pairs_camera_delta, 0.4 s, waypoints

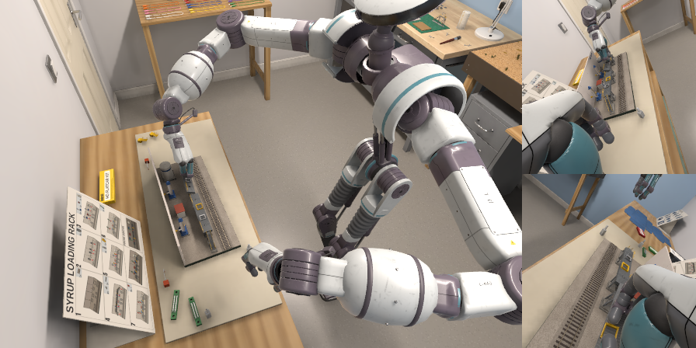R -289 -6 1363, -6 68 73, 36 70 -62, 8, tips 25 37 133, 27 75 135, 8 55 78. L 18 275 939, 1 68 74, 68 53 -50, 51, tips 22 -22 153, 30 -93 155, 6 -94 155. Base. Camera 1958, -1 -68 -74

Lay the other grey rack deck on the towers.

R: position x=-1 y=-4 z=-4 rotation rx=+0.2 ry=+0.0 rz=+0.0 grip=-8 thumb thumb_x=+0 thumb_y=+6 thumb_z=-2 index index_x=+1 index_y=-5 index_z=-2 middle middle_x=+0 middle_y=+0 middle_z=+0 | L: position x=+0 y=+0 z=+0 thumb thumb_x=+0 thumb_y=+1 thumb_z=+0 middle middle_x=+0 middle_y=+0 middle_z=+0 | base forward=+0 left=+0 turn_left=+0.0
